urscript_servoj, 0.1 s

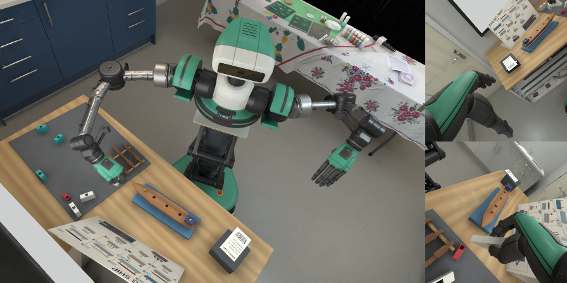R joints 80 76 -77 89 122 -72 -73, 475 -342 123, 1 2 -100, 19 98 2, 12, tips 14 33 124, 24 59 125, 6 61 125, -10 43 56, -22 41 51. L joints 92 118 -50 120 124 -84 -18, 297 411 364, 0 0 -100, -87 49 1, 96, tips 15 12 123, 21 -106 124, 4 -106 125, -13 -107 122, -28 -104 102. Torso joints 244. Base. Camera 894 -8 1146, -59 -1 -81, -25 95 17
servoj([1.3983, 1.3207, -1.3462, 1.5557, 2.1358, -1.2599, -1.2792]) # right
rq_move(222) # right
set_thumb([0.014, 0.033, 0.124]) # right
set_index([0.024, 0.059, 0.125]) # right
set_middle([0.006, 0.061, 0.125]) # right
set_ring([-0.010, 0.043, 0.056]) # right
set_little([-0.022, 0.041, 0.051]) # right
servoj([1.6135, 2.0564, -0.8763, 2.0929, 2.1645, -1.4713, -0.3206]) # left
rq_move(0) # left
set_thumb([0.015, 0.012, 0.123]) # left
set_index([0.021, -0.106, 0.124]) # left
set_middle([0.004, -0.106, 0.125]) # left
set_ring([-0.013, -0.107, 0.122]) # left
set_little([-0.028, -0.104, 0.102]) # left
set_torso([0.244])
set_base([0.000, 0.000, 0.0000])

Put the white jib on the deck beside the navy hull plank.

servoj([1.4947, 1.1398, -1.4171, 1.4201, 2.1636, -1.5220, -1.5853]) # right
rq_move(255) # right
set_thumb([0.015, 0.045, 0.120]) # right
set_index([0.023, 0.052, 0.123]) # right
set_middle([0.006, 0.055, 0.123]) # right
set_ring([-0.010, 0.042, 0.056]) # right
set_little([-0.021, 0.041, 0.052]) # right
servoj([1.6140, 2.0560, -0.8754, 2.0912, 2.1654, -1.4728, -0.3210]) # left
set_base([0.000, 0.000, -0.0001])
